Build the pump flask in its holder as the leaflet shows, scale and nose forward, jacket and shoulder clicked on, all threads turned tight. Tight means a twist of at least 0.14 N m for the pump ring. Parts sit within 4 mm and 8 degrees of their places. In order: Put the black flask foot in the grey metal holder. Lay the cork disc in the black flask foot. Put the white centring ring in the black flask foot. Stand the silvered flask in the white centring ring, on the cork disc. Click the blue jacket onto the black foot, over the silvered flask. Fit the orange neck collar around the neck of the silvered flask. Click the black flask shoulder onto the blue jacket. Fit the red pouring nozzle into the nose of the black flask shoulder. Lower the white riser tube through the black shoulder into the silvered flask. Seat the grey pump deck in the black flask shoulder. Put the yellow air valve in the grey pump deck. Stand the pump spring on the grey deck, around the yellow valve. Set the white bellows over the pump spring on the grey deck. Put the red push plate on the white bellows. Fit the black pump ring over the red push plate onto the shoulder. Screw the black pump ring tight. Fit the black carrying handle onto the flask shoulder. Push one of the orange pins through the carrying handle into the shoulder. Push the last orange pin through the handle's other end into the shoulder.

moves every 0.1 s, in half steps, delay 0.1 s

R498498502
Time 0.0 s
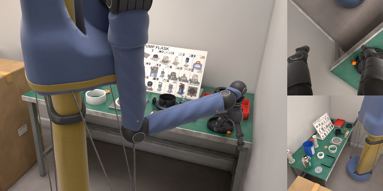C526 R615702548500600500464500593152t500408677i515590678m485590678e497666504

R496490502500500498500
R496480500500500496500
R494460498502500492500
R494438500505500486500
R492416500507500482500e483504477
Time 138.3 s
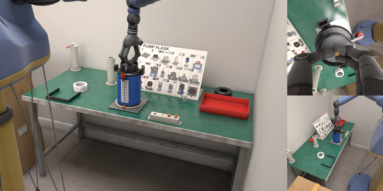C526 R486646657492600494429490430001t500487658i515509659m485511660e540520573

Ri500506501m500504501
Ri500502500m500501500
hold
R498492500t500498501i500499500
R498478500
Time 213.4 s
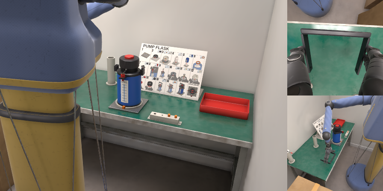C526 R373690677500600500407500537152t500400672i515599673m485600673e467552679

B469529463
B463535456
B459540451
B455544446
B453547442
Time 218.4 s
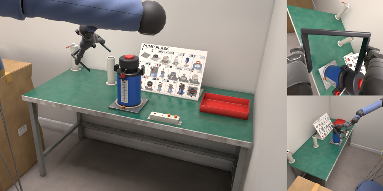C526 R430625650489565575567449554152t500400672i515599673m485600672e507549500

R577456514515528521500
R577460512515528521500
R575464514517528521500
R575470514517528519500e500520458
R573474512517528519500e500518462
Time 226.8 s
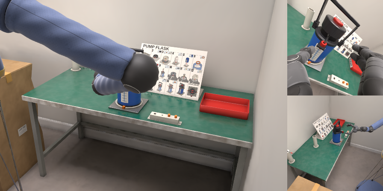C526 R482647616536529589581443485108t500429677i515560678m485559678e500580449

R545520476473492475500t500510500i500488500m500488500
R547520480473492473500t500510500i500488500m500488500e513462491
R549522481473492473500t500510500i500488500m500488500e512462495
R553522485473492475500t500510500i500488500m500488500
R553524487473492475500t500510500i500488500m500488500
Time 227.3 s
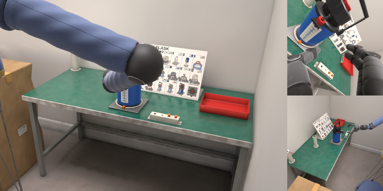C526 R495654610539539583564423507075t500444677i515542678m485541678e503571445

R555524487475492475500t500512500i500488500m500488500
R557524489475492473500t500512500i500488500m500488500
R557526491473492473500t500512500i500494500m500494500e509480515
R554528493473492475500t500512500i500494500m500494500e509482519
R554528495475492475500t500513500i500496500e507488520
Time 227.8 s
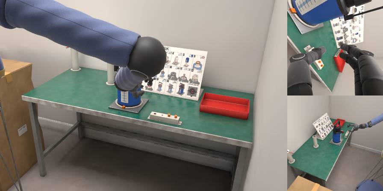C526 R511662607544548576541414530040t500461677i515525678m485524678e504566447

R552530495475490475500t500513500e507490522
R552528497473490473500t500503499i500496499m500497499
R550528497473492473500t500503500i500499500m500500499
R548530497475492473500t500503500
R544532496475492475500m500501500
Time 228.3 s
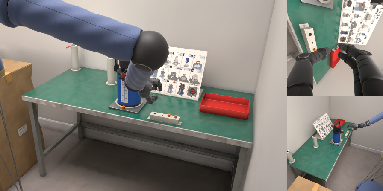C526 R526671606550552569516416552023t500474676i515520678m485519678e506564453

R540532498473492475500e506496542
R538532498473494475500
R534532500473494475500
R528536497473494475500
R524534497473494475500
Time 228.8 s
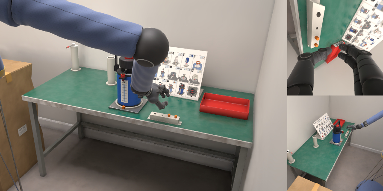C526 R538681605558555561492430571020t500478677i515520678m485520678e507564463

R518536497471494474500e499508552
R514536497471494474500e499506558
R508534498473494477500
R504528498477496481500
R500520498483498485500
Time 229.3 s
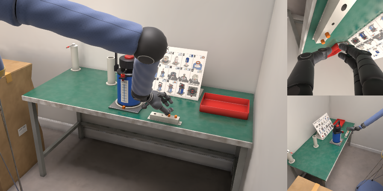C526 R544691604567554551473453584020t500478677i515520678m485520678e507566476

R498512498491500489500
R498504498496500496500
hold
hold
hold
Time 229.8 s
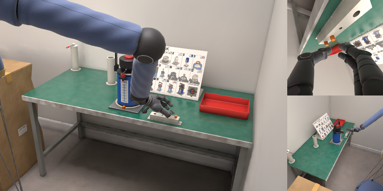C526 R545695604570553548469463587020t500478677i515520678m485520678e506567480

R494510504
R492522506
R494528504
R498526500t500504500i500496500m500497501
R496518500t500505500i500495500m500496501e493516514
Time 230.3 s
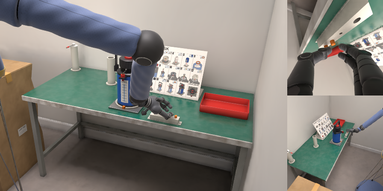C526 R544699604570553548469463587020t500478677i515520678m485520678e505570482

R496508500t500505500i500495500m500495500e497506514
Rt500505500i500495500m500494500e498504508
Rt500500501i500498500m500494500
Rt500499500i500499499m500494500
Rt500498500m500494500
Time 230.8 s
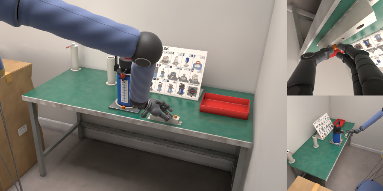C526 R544702604570553548469463587007t500485677i515516679m485513679e504572484

Rt500502499i500497499m500499499
Rt500505499i500495499m500498499
Rt500506498i500493498m500498498
hold
hold
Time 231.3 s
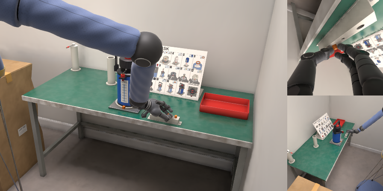C526 R544702604570553548469463587004t500486676i515516678m485509677e504572484

R498486500
R496472500498500500500
R488458497496498498500t500504499i500494498
R472452495494496496500t500502500i500496499m500502501
R445454489490492493500e510470493
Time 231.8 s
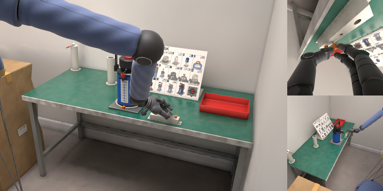C526 R543698604570553548468464588003t500486676i515515678m485507676e505569482

R421456484485488489500e510466501
R405458483481486487500e506480494
R399458487479484487500t500504498i500495498m500499500e503492490
R396458490479484485500
R396456496479484485500t500505498i500494498
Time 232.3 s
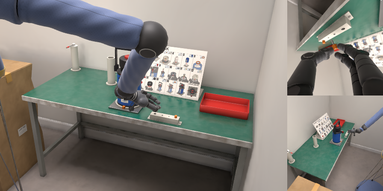C526 R523686600569554548455480587004t500486677i515515679m485509677e508562479

R394458502479484485500m500499499
R394460506479482483500m500499499
R393460512479482483500t500505498i500493498m500499499
R395460520479482483500
R397462525479482481500
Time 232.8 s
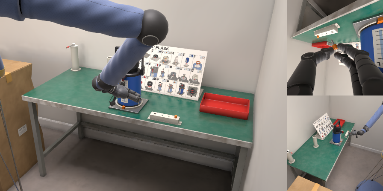C526 R495676600569553549440504580003t500486676i515515679m485507676e508554492

R396462531479482479500
R398464539479482479500
R401466547479482479500e480546541
R407466553481482479500e476552543
R411468557481482477500e471548555
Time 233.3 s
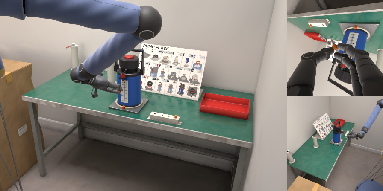C526 R469666609570550552430530565002t500486676i515515679m485507676e504556510

R412472565483482477500e464542570
R418474574483482475500e460534580
R426476582485484473500
R435476587486484471500
R445480591488484469500
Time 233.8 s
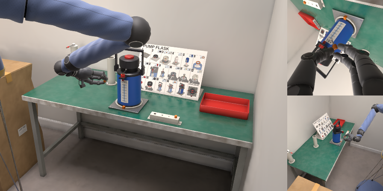C526 R447659627572543555431555547002t500486676i515515679m485507676e494567528

R457484596490484467500
R471486599492488466500t500504499i500494498
R485488593492490466500t500505498i500493497
R506492584496494464500
R522496575498496464500
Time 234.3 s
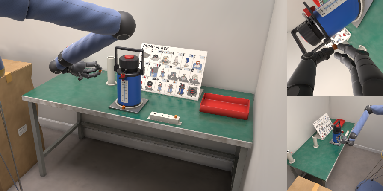C526 R438655653575525561447578533003t500486676i515515679m485507676e478566554

R537498558500500466500i500493498
R544498540504502470500
R537500522503502480500
R525498511501502488500
R512498503500502494500t500504499i500493498
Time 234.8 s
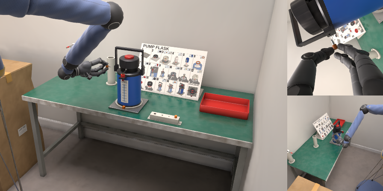C526 R447654668579502562471589534002t500486676i515515679m485507676e465559571

Rt500502499i500495498m500502501
hold
hold
R498498500
hold
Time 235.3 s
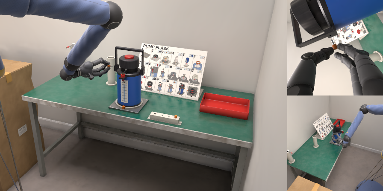C526 R449654668579500561474590534004t500485676i515515678m485508677e465560571

R500498500
hold
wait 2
R502496496502500504500
R506496496504498508500
R510494497504498508500
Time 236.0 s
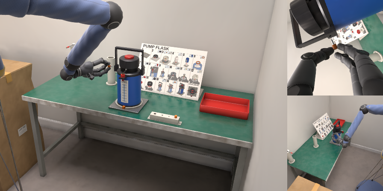C526 R449654668579501561473590535004t500485676i515515678m485508677e465559571

R508494496504498508500
R510496495
R512496493
R516498493
R516498493
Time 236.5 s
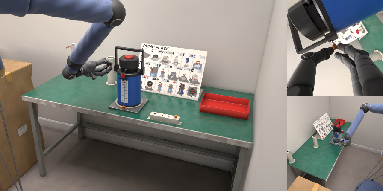C526 R453654667578503562467587537004t500485676i515515678m485508677e468556569

R516496493
R512496495
R506498496
hold
hold
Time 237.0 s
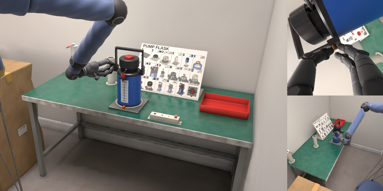C526 R457654665578503562467587536004t500485676i515515678m485508677e470554568

Ri500497499
Rt500501500i500499500
Rt500499500i500501500m500501500
Rt500498500i500502500m500503500
Rt500496500i500503500m500504500
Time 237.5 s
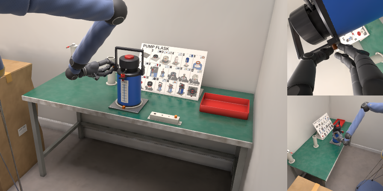C526 R457654665578503562467587536006t500484677i515516679m485509677e470554568

Rt500496500i500504500m500505500
Rt500492500i500505500m500509501
Rt500492500m500509501
Rt500495500
Rt500498500i500500499
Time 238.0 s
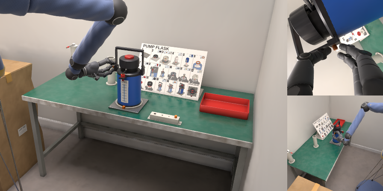C526 R457654665578504562467587536022t500476676i515522679m485519678e470554568

hold
R486498505
R474496505500500502500t500502500i500499500
R467494488500502508500i500498500m500498500
R470490464499504514500t500505499i500496499m500496499
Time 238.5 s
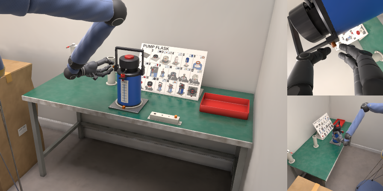C526 R454654666578505562466587536022t500477676i515521678m485521678e469555568

R486486429501504522500t500501500i500499500m500499500
R505482402503506528500i500501500m500501500
R520482391504510532500t500499501e580502388
R528484393504512534500
R537486400504512532500
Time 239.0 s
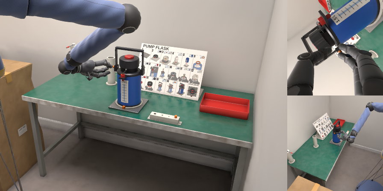C526 R454651643579524557448575540019t500478676i515520678m485520678e485558548

R543488404506514532500e566514359
R551492411506514530500
R554494419506514528500
R556498431507514526500
R553500445507512522500
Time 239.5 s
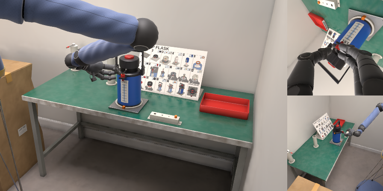C526 R468650619575545548434556551020t500478677i515520678m485520678e502565509

R550502455507510518500
R546502462507510516500
R540502472505508512500
R535502478506506508500
R533502484506506506500
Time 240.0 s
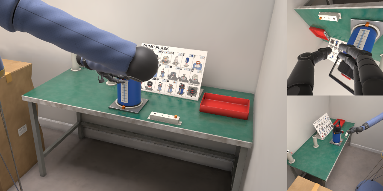C526 R481651608571556543431542559020t500478677i515520678m485520678e501582475

R533502484506508508500
R533502482506508508500
R535504480506506508500
R541504482506506508500
R543508482506508508500e459554448
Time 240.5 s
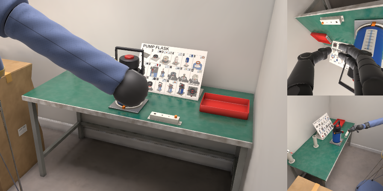C526 R491653604569560541432533566020t500478677i515520678m485520678e493597458

R543506484508508508500
R555506485508510508500e462540462
R575520480511514515500e450554461
R595524479515518517500e452552467
R603532479517518517500e457544476
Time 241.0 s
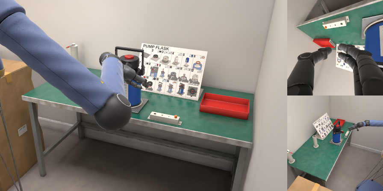C526 R508657599565565539436519575020t500478677i515520678m485520678e480613446

R601538485517518515500e473526485
R601540491519518513500e486512493
R598546497521516511500
R592554503524514509500
R586562507528514507500
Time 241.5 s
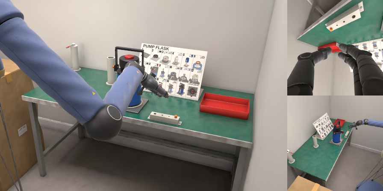C526 R536669597562567540448497585020t500478677i515520678m485520678e472621443

R578570508532512506500
R564576509534510504500
R542578510534508502500
R520570507530506500500
R506550504522502497500
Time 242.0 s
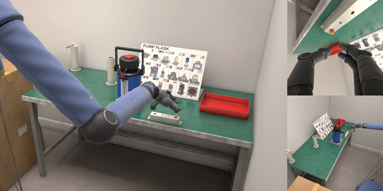C526 R553689600562559552458470585020t500478677i515520678m485520678e468625446

R500524502514500497500
R496508502
hold
hold
R498498500
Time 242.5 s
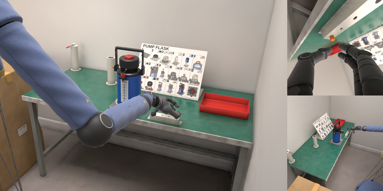C526 R554695601563553556458463583020t500478677i515520678m485520678e464629446

hold
R496498500
R496504502
R496514502
R496522502
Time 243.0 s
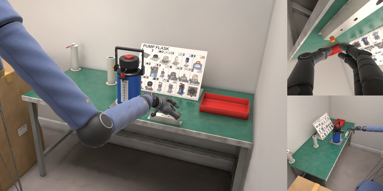C526 R554696601563553556458463583020t500478677i515520678m485520678e464629446

R496526502
R498520500500502498500
R498512498t500505500i500496500m500496500
R496506500
R498502500t500505500i500496500m500496500
